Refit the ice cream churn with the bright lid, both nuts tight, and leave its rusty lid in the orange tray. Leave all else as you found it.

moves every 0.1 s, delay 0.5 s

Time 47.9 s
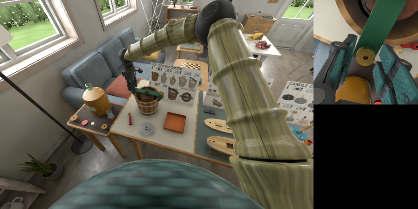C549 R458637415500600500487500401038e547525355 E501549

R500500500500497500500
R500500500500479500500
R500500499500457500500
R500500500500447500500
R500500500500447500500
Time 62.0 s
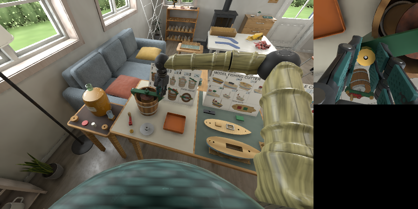C549 R510639401500600500419500558024e616557350 E501549

R499500500500449500500
R499500500500459500500
R499500500500479500500
hold
hold
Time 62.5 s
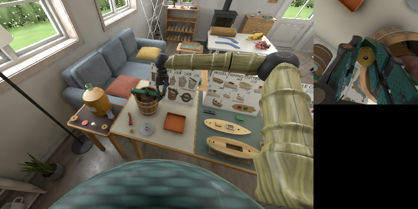C549 R510639401500600500405500468024e617559350 E501549

R499500500500500500514
hold
hold
R500500500500501500500
R500500500500503500500
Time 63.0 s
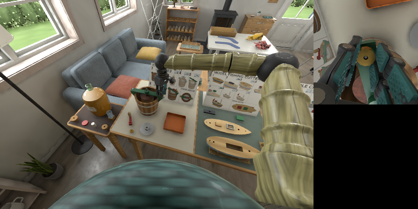C549 R510639401500600500431500428024e617559350 E501549

R500500500500520500500e501503500
R500499499500539500500
R500500499500549500500
R500499500500551500500
R500499500500551500500e499497500
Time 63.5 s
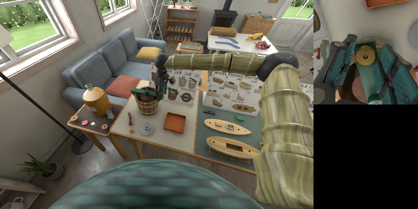C549 R510639401500600500431500428038e617559350 E501549

R500500500500551500500
R500500500500551500500
R499499500500551500500e500499500
R499500500500551500500
R500500500500551500500
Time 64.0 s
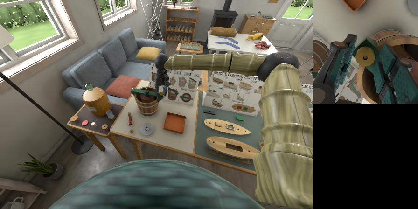C549 R510639401500600500400500497038e616559350 E501549

R500500500500551500500
R499499499500551501500
R499499499500551501500e501497499
R500500500500551500500
R500501500500551500500
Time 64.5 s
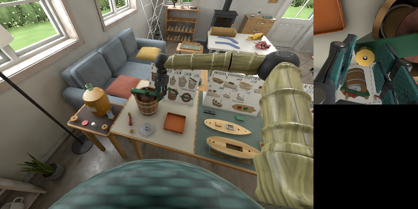C549 R510639401500600500440500580038e616557350 E501549

R500500500500551500500e499497500
R499499500500551500500
R500499500500551500500
R500499500500551500500e498494500
R499500499500551500500
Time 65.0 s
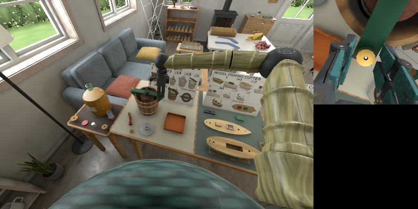C549 R510639401500600500531500595038e615554350 E501549

R499500499500551500500e499496500
R500500500500551500500
R500500500500551500500
R500499500500551500500
R500499500500551500500e500496499
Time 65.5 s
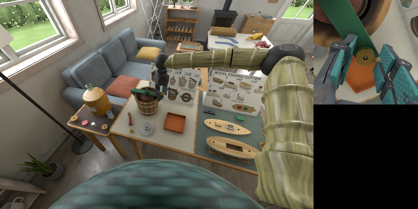C549 R510639401500600500596500529038e615551350 E501549

R500500500500551500500
R500500500500551500500
R499499500500538500500
R499499499500517500500
hold
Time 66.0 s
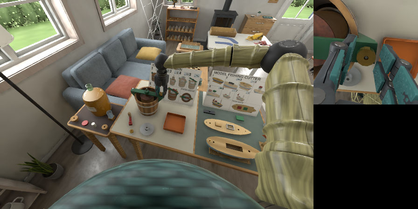C549 R510639401500600500579500439038e614548350 E501549

hold
hold
hold
R500500500500500500462
hold
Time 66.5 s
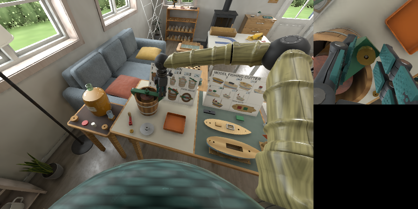C549 R510639401500600500527500404038e613546350 E501549

hold
hold
R499500500500495500500
R499500500500477500500
R499500500500458500500e504508500
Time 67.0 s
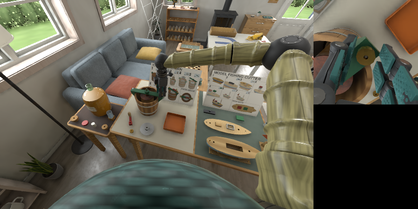C549 R510639401500600500528500404025e613546350 E501549

R499500500500450500500
R499500500500450500500
R499500500500450500500
R499500500500449500500e503508500
R499500500500449500500
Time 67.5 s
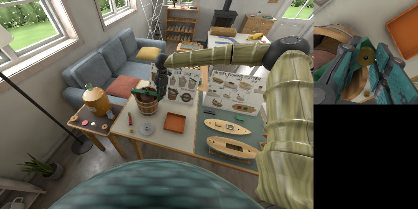C549 R510639401500600500557500418024e613547350 E501549

R499500500500449500500
R499500500500449500500
R499500500500449500500e503508500
R499500500500449500500
R499500500500450500500
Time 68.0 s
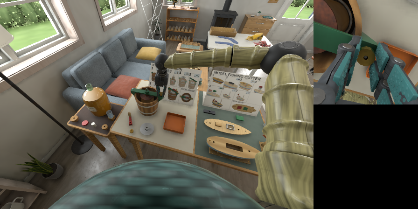C549 R510639401500600500600500499024e614551350 E501549

R499500500500450500500
R499500500500449500500e502507500
R499500500500449500500
R499500500500449500500
R499500500500449500500
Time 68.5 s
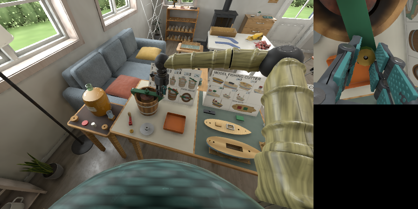C549 R510639401500600500566500575024e615553350 E501549

R499500500500449500500e502506500
R499500500500449500500
R499500500500449500500
R499500500500450500500
R499500500500450500500e501505500
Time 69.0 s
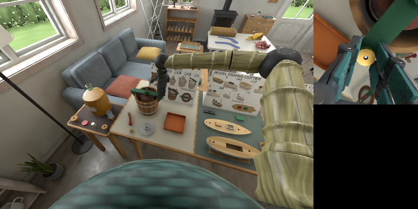C549 R510639401500600500468500595024e616556350 E501549

R499500500500449500500
R499500500500449500500
R499500500500449500500e501504500
R499500500500450500500
R499500500500465500500
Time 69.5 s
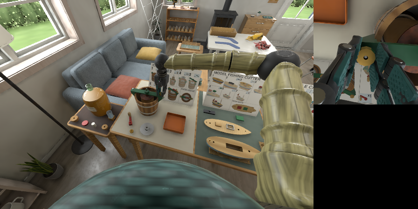C549 R510639401500600500404500530024e616558350 E501549

R499500500500485500500
hold
hold
R499500500500500500514
hold
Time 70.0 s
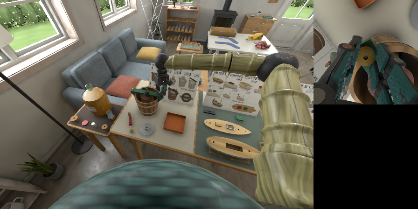C549 R510639401500600500416500446024e616560350 E501549

hold
hold
R500500499500507500500
R500500500500525500500e502500499
R500499500500542500500
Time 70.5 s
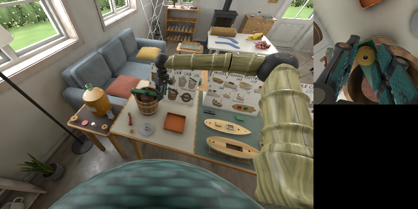C549 R510639401500600500418500443038e617560350 E501549

R500500500500549500500
R500500500500550500500e500499500
R500499499500551500500
R500499500500551500500
R499500500500550500500
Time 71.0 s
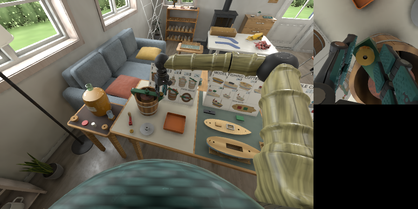C549 R510639401500600500403500475038e617559350 E501549

R499500500500550500500e500500500
R499500500500550500500
R500500500500550500500
R500499499500550500500
R499499499500550500500
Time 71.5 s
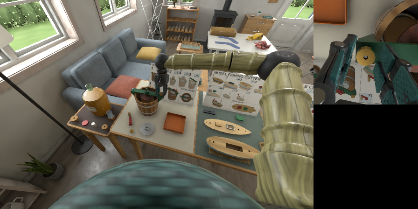C549 R510639401500600500423500563038e616557350 E501549

R500500500500550500500e499497500
R500500500500550500500
R500500500500550500500
R499499500501550500500e499497500
R499499500501550500500
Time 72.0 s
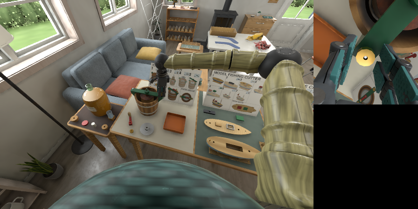C549 R510639401500600500506500600038e615555350 E501549

R500500499500550500500
R500500500500550501500
R500500499500551500500
R500499499500552500500e499497500
R499499500500552500500
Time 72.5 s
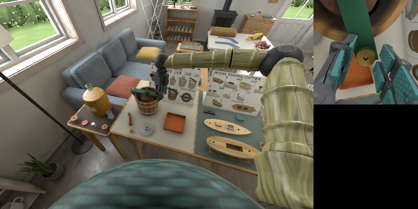C549 R510639401500600500584499554038e615553350 E501549

R500501500500552500500
R500500500500552500500
R499500500500553500500
R499499500500548500500e500495499
R500499500500528500500
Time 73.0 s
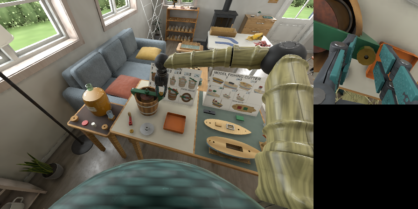C549 R510639401500600500592500462038e614550350 E501549

R501500500500509500500
R500500500
hold
R499500500500500500462
hold
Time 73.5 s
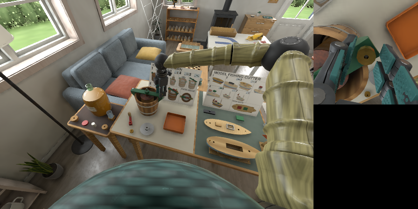C549 R510639401500600500534500406038e613547350 E501549

hold
hold
R500499500500495500500
R500499500500477500500
R500499500500458500500
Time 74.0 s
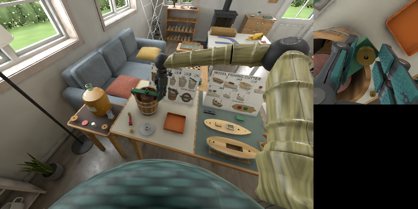C549 R510639401500600500532500405025e613547350 E501549

R500499500500450500500
R500499500500450500500e503508500
R499499500500450500500
R499499500500449500500
R499499500500449500500
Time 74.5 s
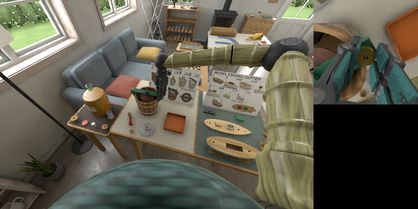C549 R510639401500600500561500421024e613548350 E501549

R499499500500449500500e503508500
R499499500500449500500
R499499500500449500500
R499499500500449500500
R499499500500449500500
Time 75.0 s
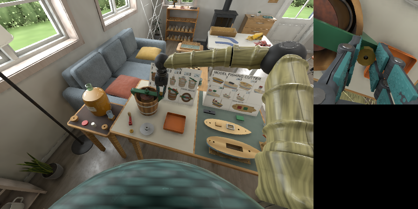C549 R510639401500600500600500494024e614550350 E501549

R499499500500449500500e503508500
R499499500500450500500
R499499500500449500500
R498499500500449500500
R498499499500450500500
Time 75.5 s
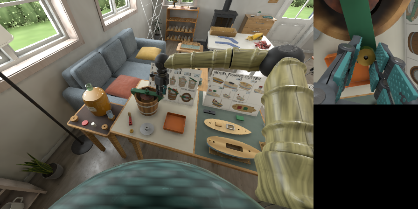C549 R510639401500600500554500584024e615553350 E501549

R498499499500449500500e502507500
R499499499500449500500
R499499499500449500500
R499499499500449500500
R499499499500449500500
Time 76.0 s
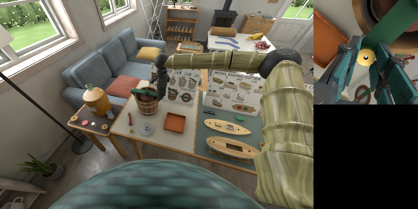C549 R510639401500600500464500593024e616556350 E501549

R499499499500449500500e501506500
R499499499500450500500
R499499499500450500500
R499499499500450500500
R499499499500464500500
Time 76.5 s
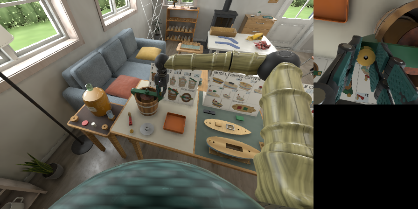C549 R510639401500600500403500524024e616558350 E501549

R499499499500485500500e501504500
hold
R499499499500500500500
R499499499500500500514
hold
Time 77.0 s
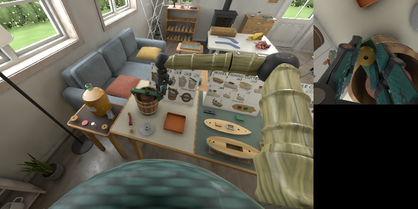C549 R510639401500600500418500442024e617559350 E501549

hold
R500500500
hold
R500500500500515500500
R500500500500535500500
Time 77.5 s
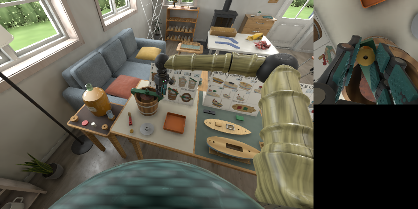C549 R510639401500600500420500440039e617560350 E501549

R500500500500547500500
R500500500500550500500e500499500
R500499499500550500500
R500500499500550500500
R499500500500550500500
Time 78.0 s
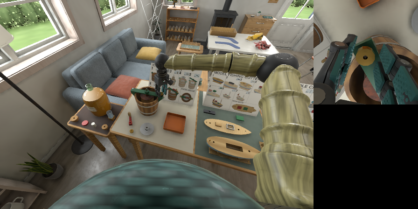C549 R510639401500600500408500461038e617560350 E501549

R499499500500550500500e499497500
R500499500500550501500
R500500500500550501500
R500500500500550500500
R499500500500551500500e500499500
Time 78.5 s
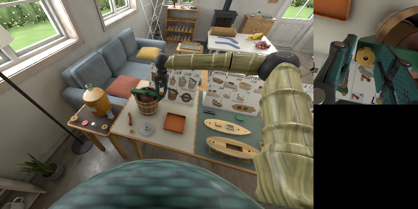C549 R510639401500600500414500551038e616558350 E501549

R499499500500550500500
R500500499500550500500
R500499499500550501500
R500500499500550501500
R500499500500550500500e499497500
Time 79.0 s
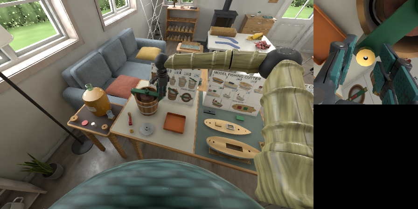C549 R510639401500600501492499600038e616556350 E501549

R499499500500550500500
R499500500500550500500
R499500500500550500500
R500500500500551500500e498495500
R500500500500552500500
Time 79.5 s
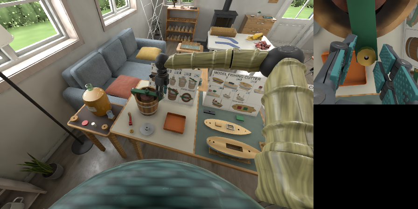C549 R510639401500600500575500566038e615553350 E501549

R500499500500552500500
R500499500500552500500e498495500
R500500499500553500500
R500500500500553501500
R499499500500539500500
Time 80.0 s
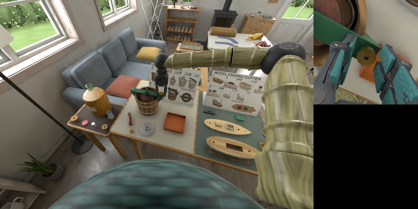C549 R510639401500600500597500476038e614550350 E501549

R499500500500517500500
R500500500500504500500
hold
R500499500500500500462
hold
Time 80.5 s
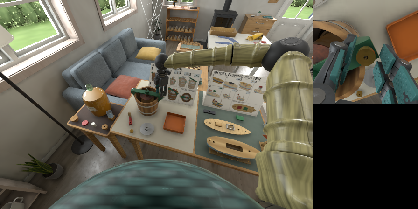C549 R510638401500600500541500409038e613546350 E501549

hold
hold
R499500500500499500500
R499500500500486500500
R499500500500466500500e504508500
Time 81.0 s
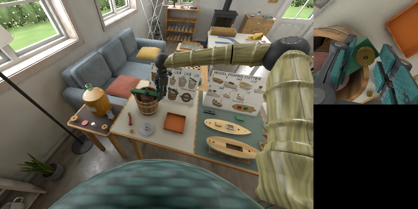C549 R510638401500600500537500407025e613546350 E501549

R499500500500453500500
R499500500500449500500
R499500500500449500500
R499500500500449500500e503508500
R499500500500449500500
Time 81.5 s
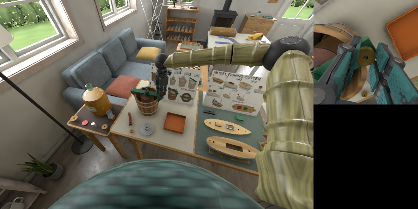C549 R510638401500600500558500418024e613548350 E501549

R499500500500449500500
R499500500500449500500
R499500500500449500500e503509500
R499500500500449500500
R499500500500449500500
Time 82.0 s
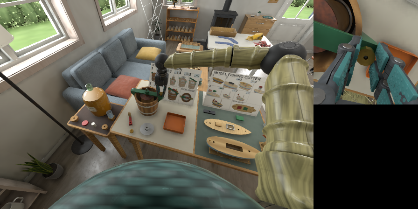C549 R510638401500600500600500500024e614551350 E501549

R499500500500449500500
R499500500500449500500
R499500500500449500500e502507500
R499500500500450500500
R499500500500450500500
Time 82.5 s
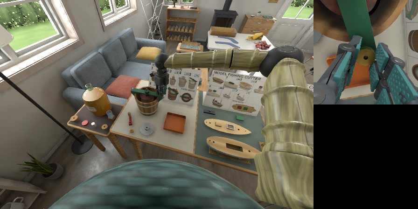C549 R510638401500600500566500575024e615554350 E501549

R499500500501449500500
R499500500501449500500e502507500
R499500500500449500500
R499500500500449500500
R499500500500449500500
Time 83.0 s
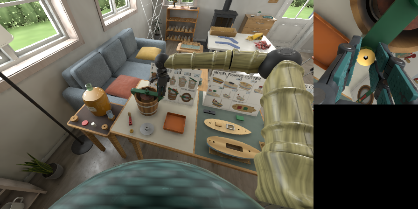C549 R510638401500600500477500597024e616556350 E501549

R499500500500449500500
R499500500500449500500e501505500
R499500500500450500500
R499500500500449500500
R499500500500455500500
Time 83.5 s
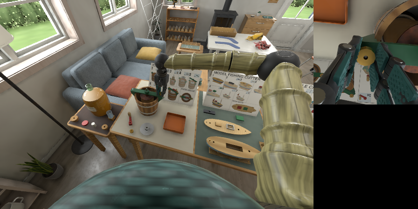C549 R510638401500600500404500528024e616558350 E501549

R499500500500475500500e501504500
R499500500500492500500
hold
hold
R499500500500501500514
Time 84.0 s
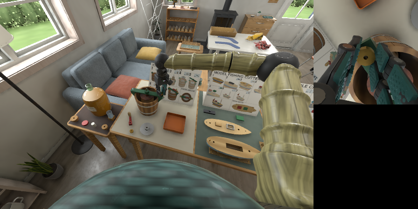C549 R510638401500600500419500441024e617559350 E501549

hold
hold
hold
R500500499500507500500
R500500500500526500500
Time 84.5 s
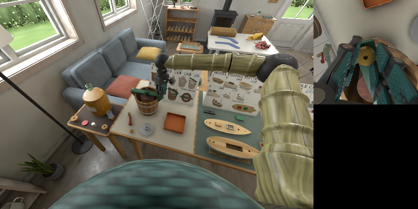C549 R510638401500600500424500435030e617560350 E501549

R500500500500544500500
R500499500500551500500e500499500
R500500499500552500500
R500500500500552500500
R499500500500552500500
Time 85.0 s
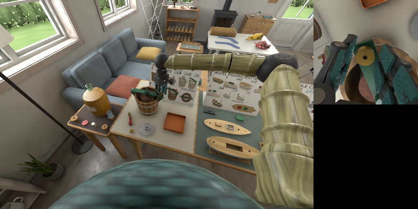C549 R510638401500600500414500449038e617560350 E501549

R499499500500552500500e499497500
R500500499500552500500
R501500500500552500500
R500499500500552500500e499496500
R499499500500552500500
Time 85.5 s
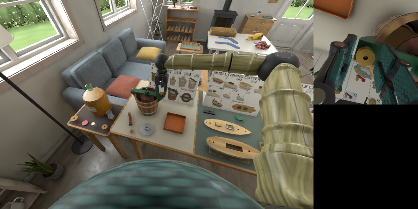C549 R510639401500600500410500543038e616558350 E501549

R499500499500553500500
R500500500500553500500e499497500
R500500500500552500500
R500500500500552500500
R499499500500552500500e499496500
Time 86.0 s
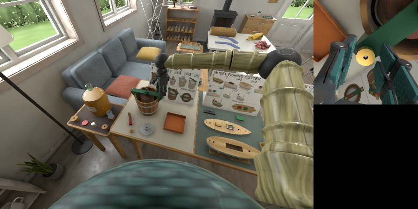C549 R510638401500600500485500599038e616556350 E501549

R499499499501552500500
R500500499501552500500
R500500500500552500500
R499500500500552500500e499497500
R499499500500553500500
